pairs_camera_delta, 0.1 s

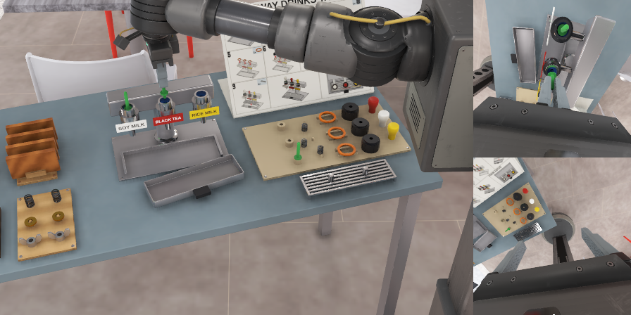R 494 -374 1411, 3 74 67, 100 -2 -2, 110. L -174 -182 1536, 3 74 68, -25 -65 72, 7. Base. Camera 1131, -3 -74 -67

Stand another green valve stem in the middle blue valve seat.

R: position x=+0 y=+0 z=+0 | L: position x=+0 y=+2 z=+2 grip=-7 | base forward=+0 left=+0 turn_left=+0.0
